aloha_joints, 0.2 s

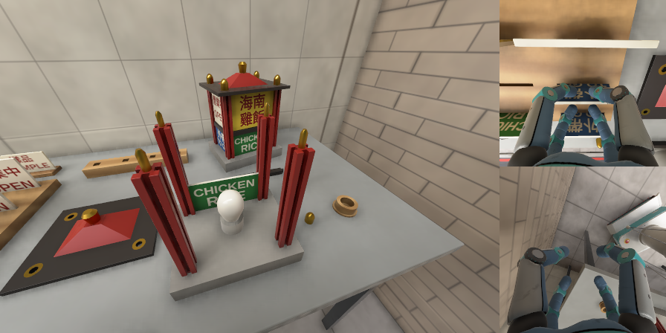R joints 81 88 -101 114 -89 60 120, 388 -418 130, 1 0 -100, -19 98 0, 55, tips 0 -34 123, 34 0 123, 0 34 123, -34 0 123. L joints 44 119 -99 118 -85 32 -9, 177 583 76, 0 -2 -100, 98 -22 1, 28, tips 0 21 123, 20 0 123, 0 -21 123, -21 0 123. Torso joints 417. Base. Head 15 35. Camera 162 23 306, 79 21 -57, 26 -97 0
[0.764, 2.070, -1.721, 2.065, -1.477, 0.559, -0.150, 0.23, 0.000, 0.021, 0.123, 0.020, 0.000, 0.123, 0.000, -0.021, 0.123, -0.021, 0.000, 0.123, 1.413, 1.541, -1.762, 1.992, -1.553, 1.044, 2.088, 0.44, 0.000, -0.034, 0.123, 0.034, 0.000, 0.123, 0.000, 0.034, 0.123, -0.034, 0.000, 0.123, 0.417, 0.000, 0.000, 0.000, 0.261, 0.612]

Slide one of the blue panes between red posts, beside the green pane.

[0.755, 2.053, -1.725, 2.058, -1.496, 0.545, -0.131, 0.23, 0.000, 0.021, 0.123, 0.021, 0.000, 0.123, 0.000, -0.021, 0.123, -0.021, 0.000, 0.122, 1.413, 1.541, -1.762, 1.992, -1.553, 1.043, 2.088, 0.43, 0.000, -0.034, 0.123, 0.034, 0.000, 0.123, 0.000, 0.034, 0.123, -0.034, 0.000, 0.123, 0.417, 0.000, 0.000, 0.000, 0.260, 0.612]
